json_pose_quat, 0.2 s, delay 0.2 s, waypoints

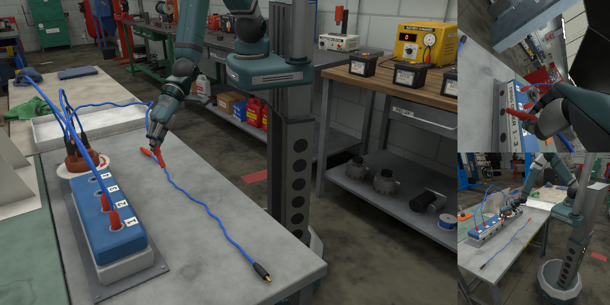R 452 432 1023, 40 10 -91, 39 88 27, 2, tips 17 34 124, 16 58 124, 7 44 63. Base. Camera 415 1296 1414, -17 -88 -45, -98 21 -5
{"arm": {"position": [0.452, 0.432, 1.023], "rotation": [0.189, 0.225, 0.951, 0.097], "gripper": 0.002, "thumb": [0.017, 0.034, 0.124], "index": [0.016, 0.058, 0.124], "middle": [0.007, 0.044, 0.063]}, "base": [0.000, 0.000, 0.000]}

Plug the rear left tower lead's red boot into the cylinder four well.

{"arm": {"position": [0.485, 0.387, 1.035], "rotation": [0.293, 0.139, 0.945, 0.034], "gripper": 0.000, "thumb": [0.020, 0.061, 0.112], "index": [0.021, 0.033, 0.111], "middle": [0.006, 0.044, 0.063]}}
